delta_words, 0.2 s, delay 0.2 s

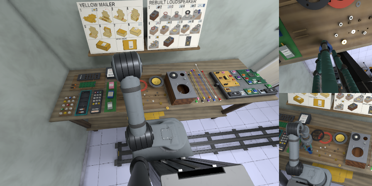R -69 711 364, 0 100 -1, 81 0 58, 50. Base. Camera 1613, 0 85 53, 100 0 0

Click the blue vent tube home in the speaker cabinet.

R right 35 up 48 away 19 tipaway 0 close 9 B500500500
